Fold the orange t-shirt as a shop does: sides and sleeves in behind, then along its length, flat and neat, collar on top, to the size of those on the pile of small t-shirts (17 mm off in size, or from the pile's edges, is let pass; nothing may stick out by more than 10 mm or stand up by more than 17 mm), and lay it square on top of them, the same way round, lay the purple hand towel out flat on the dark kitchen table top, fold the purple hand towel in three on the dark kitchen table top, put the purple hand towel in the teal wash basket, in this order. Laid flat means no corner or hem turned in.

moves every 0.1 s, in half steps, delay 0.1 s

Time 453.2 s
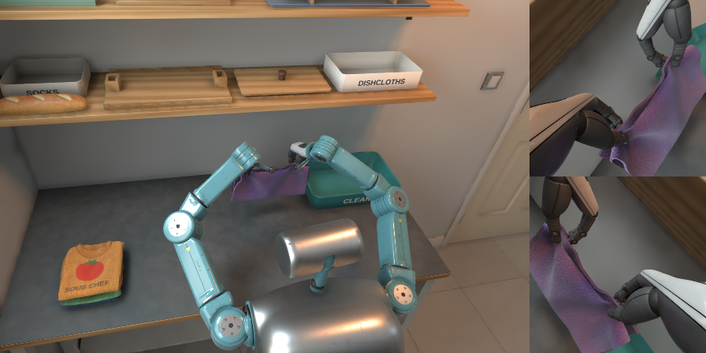C539 R545722536496598520455480587002t517544624i521562626m504561624e616717485 L503722526495598520498520402003t516459625i522441626m504441626e456716448

B506439501
B506436500
B506434500
B507432501
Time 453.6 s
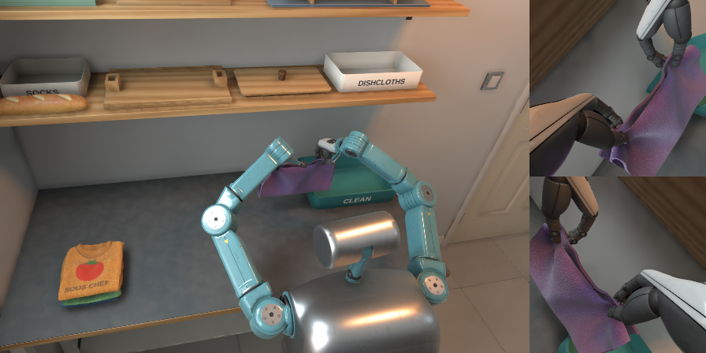C539 R575722546496598520455480587002t517544624i521562626m504561624e648717497 L533722536495598520498520402003t516459625i522441626m504441626e489716458

B507432501
B506433501
B506436501
B506439501
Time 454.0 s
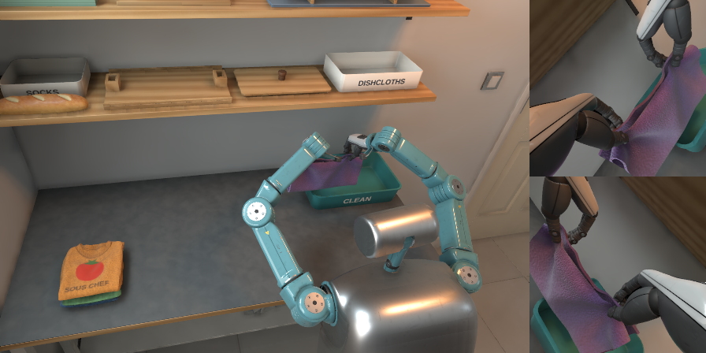C539 R600722554496598520455480587002t517544624i521562626m504561624e670717504 L557722544495598520498519402003t516459625i522441626m504441626e510716466

L498500501 B506443501
B505448501
B504454500
B504460500
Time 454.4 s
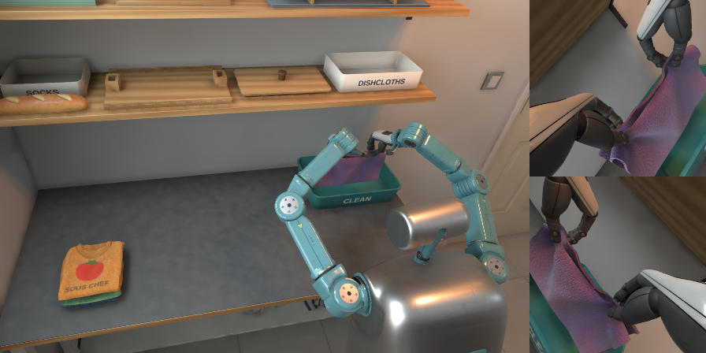C539 R623722562496598520454480587002t517544624i521562626m504561624e694717513 L581722552495598520499519402003t516459625i522441626m504441626e534716474

B503468501
B503476501
B502484500
B501492500
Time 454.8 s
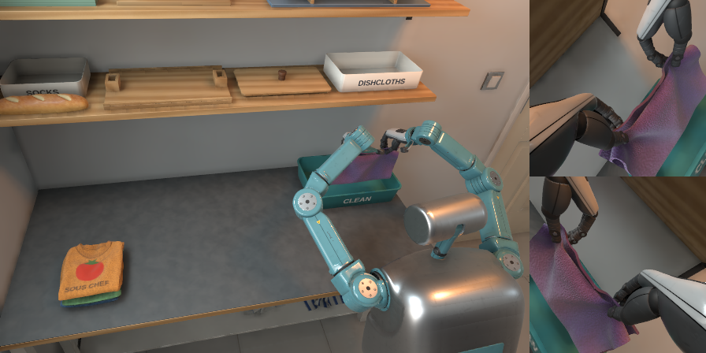C539 R635722567496598520454480587002t517544624i521562626m504561624e708717518 L593722556495598520499520402003t516459625i522441626m504441626e549716479

hold
hold
hold
hold
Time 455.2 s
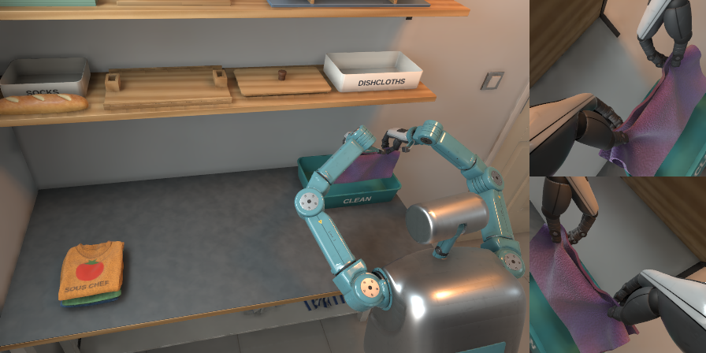C539 R636722567496598520454480587002t517544624i521562626m504561624e710717518 L594722557495598520499520402003t516459625i522441626m504441626e550716479

hold
hold
hold
hold
